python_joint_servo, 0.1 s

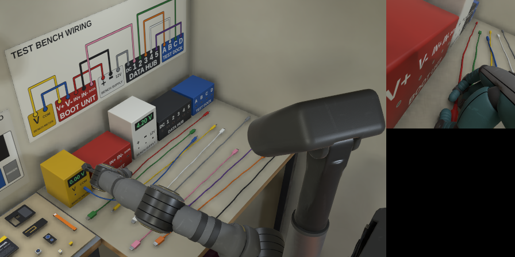R joints -37 57 -48 83 -4 39 116, 614 -74 0, 41 -3 -91, -8 -100 0, 6, tips 15 26 90, 15 53 91, 5 36 62. Torso joints 502. Base. Camera -169 587 995, 47 -64 -61, -80 -60 2
arm.servo_j([-0.639, 0.995, -0.841, 1.444, -0.077, 0.676, 2.020])
arm.gripper.move(0.006)
arm.move_thumb(0.015, 0.026, 0.090)
arm.move_index(0.015, 0.053, 0.091)
arm.move_middle(0.005, 0.036, 0.062)
torso.move(0.502)
base.move(0.000, 0.000, 0.000)

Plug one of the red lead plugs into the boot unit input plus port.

arm.servo_j([-0.638, 0.894, -0.836, 1.504, -0.110, 0.642, 1.907])
arm.move_thumb(0.014, 0.026, 0.090)
arm.move_middle(0.005, 0.037, 0.062)
